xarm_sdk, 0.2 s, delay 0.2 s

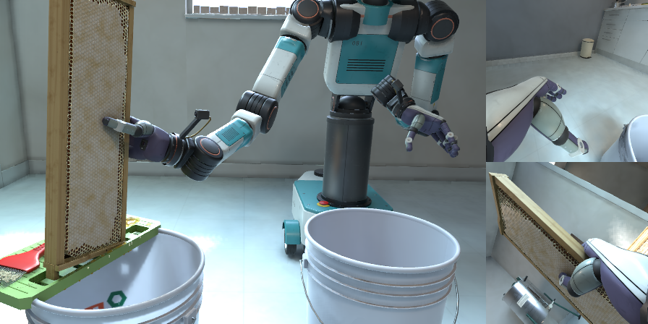R 741 -609 604, 91 -31 28, -37 -90 24, 22, tips 18 42 119, 20 82 124, 3 77 126, -13 75 120, -28 78 107. L 383 121 497, 65 -12 -75, -18 -98 0, 93, tips 15 10 122, 21 -103 119, 4 -105 123, -13 -106 119, -28 -102 98. Camera 1422 -372 705, -97 0 -24, -1 100 2
right.set_servo_cartesian([741.4, -608.8, 603.8, 40.7, -68.5, 118.7])
right.set_gripper_position(199)
right.move_thumb(17.8, 42.3, 119.0)
right.move_index(20.4, 81.6, 123.5)
right.move_middle(3.1, 76.5, 125.5)
right.move_ring(-12.7, 75.3, 119.5)
right.move_little(-27.8, 77.6, 107.0)
left.set_servo_cartesian([382.8, 121.2, 497.0, -179.8, -41.1, -10.6])
left.set_gripper_position(850)
left.move_thumb(15.0, 9.8, 122.0)
left.move_index(21.3, -103.4, 119.1)
left.move_middle(4.0, -104.9, 122.9)
left.move_ring(-12.6, -105.6, 119.4)
left.move_little(-28.4, -101.5, 98.4)

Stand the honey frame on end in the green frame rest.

right.set_servo_cartesian([750.5, -608.0, 601.0, 47.7, -69.3, 109.9])
right.set_gripper_position(62)
right.move_thumb(20.7, 71.8, 99.4)
right.move_index(20.5, 72.9, 123.6)
right.move_middle(4.8, 51.2, 117.5)
right.move_ring(-12.7, 74.1, 119.5)
right.move_little(-27.8, 77.6, 107.1)
left.set_servo_cartesian([382.3, 121.7, 497.6, -179.8, -41.2, -10.6])
